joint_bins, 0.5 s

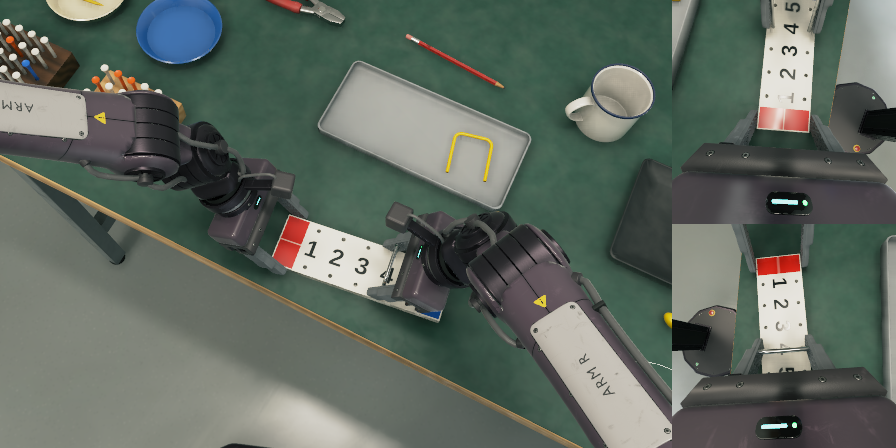R joints 103 8 -127 78 -28 34 67, 510 84 874, -15 48 -87, 95 31 0, 59. L joints -53 125 22 112 -21 18 71, 467 217 859, 15 -47 -87, -95 -31 0, 74. Torso joints 698. Camera 265 -6 1700, 29 20 -94, 61 -80 1

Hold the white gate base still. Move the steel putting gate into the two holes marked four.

130 130 129 131 127 127 129 199 129 128 128 129 127 127 128 221 128
